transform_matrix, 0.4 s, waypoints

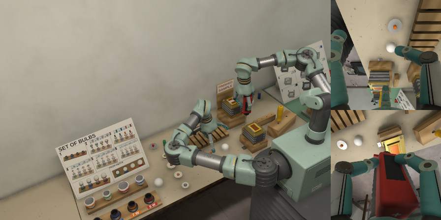R 497 -55 271, -7 -5 -100, -74 -66 8, 39, tips 0 -22 144, 27 11 145, -25 19 145. L 484 164 160, 0 -21 -98, 87 48 -11, 121, tips 0 27 146, 71 -41 147, -83 -48 140. Base. Camera -520 794 1344, 72 -28 -63, -44 -89 -12
right matrix: 0.665 -0.744 -0.068 0.497 -0.747 -0.663 -0.048 -0.055 -0.010 0.082 -0.997 0.271; gripper: 0.039; thumb: 0.000 -0.022 0.144; index: 0.027 0.011 0.145; middle: -0.025 0.019 0.145
left matrix: -0.493 0.870 -0.004 0.484 0.851 0.481 -0.210 0.164 -0.181 -0.107 -0.978 0.160; gripper: 0.121; thumb: 0.000 0.027 0.146; index: 0.071 -0.041 0.147; middle: -0.083 -0.048 0.140
base: 0.000 0.000 0.000

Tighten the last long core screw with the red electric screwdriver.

right matrix: 0.665 -0.744 -0.066 0.497 -0.747 -0.663 -0.050 -0.055 -0.007 0.082 -0.997 0.272; gripper: 0.025; thumb: -0.001 -0.019 0.143; index: -0.004 0.009 0.133; middle: 0.005 0.004 0.130
left matrix: -0.493 0.870 -0.005 0.484 0.852 0.481 -0.208 0.164 -0.179 -0.107 -0.978 0.160; gripper: 0.120; middle: -0.083 -0.049 0.139
base: 0.000 0.000 -0.001
